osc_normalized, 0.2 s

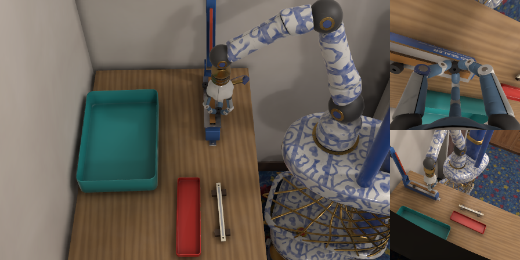R 463 73 91, 0 1 -100, -14 99 1, 18, tips 0 -16 146, 13 7 146, -16 11 146. Camera 158 1132 1448, 21 -56 -80, -94 -33 -2

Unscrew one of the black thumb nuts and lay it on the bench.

[-0.001, -0.001, 0.000, -0.002, -0.002, 0.671, 0.96, 0.000, 0.000, 0.000, 0.004, 0.006, 0.006, -0.003, -0.010, 0.001]
